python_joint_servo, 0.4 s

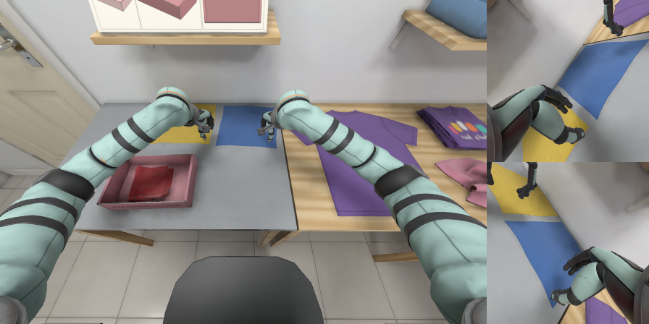R joints 62 36 -42 101 66 -99 76, 580 -83 848, -1 0 -100, 97 24 -1, 40, tips 13 13 105, 18 65 106, 3 66 105. L joints 59 43 -39 101 69 -93 67, 590 131 848, -1 0 -100, -96 27 1, 40, tips 13 -13 104, 18 -66 106, 3 -65 105. Torso joints 179. Base. Head 0 45. Camera 181 0 1281, 54 0 -84, 0 -100 0
right.servo_j([1.081, 0.637, -0.732, 1.765, 1.152, -1.730, 1.325])
right.gripper.move(0.040)
right.move_thumb(0.013, 0.013, 0.105)
right.move_index(0.018, 0.065, 0.106)
right.move_middle(0.003, 0.066, 0.105)
left.servo_j([1.032, 0.750, -0.677, 1.768, 1.201, -1.620, 1.162])
left.gripper.move(0.040)
left.move_thumb(0.013, -0.013, 0.104)
left.move_index(0.018, -0.066, 0.106)
left.move_middle(0.003, -0.065, 0.105)
torso.move(0.179)
base.move(0.000, 0.000, 0.000)
head.move(0.001, 0.787)

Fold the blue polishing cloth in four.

right.servo_j([1.113, 0.587, -0.727, 1.539, 1.049, -1.628, 1.294])
left.servo_j([1.128, 0.593, -0.724, 1.494, 1.074, -1.554, 1.153])
left.move_index(0.018, -0.066, 0.105)
